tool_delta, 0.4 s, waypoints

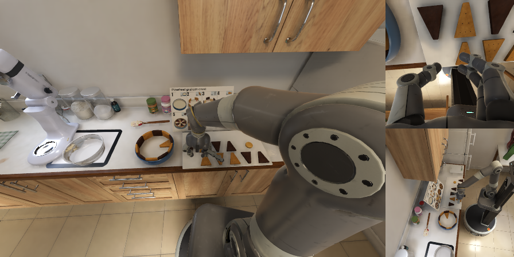R 25 602 370, 1 100 0, 100 -1 -8, 38, tips 0 -32 176, 30 29 178, 0 29 178, -30 125 156. Base. Head 11 47. Camera 695, 0 73 68, 100 0 0

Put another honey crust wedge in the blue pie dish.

R482544517501500545500t500500500i500500500m500501500r500501499 B500500500 E500500
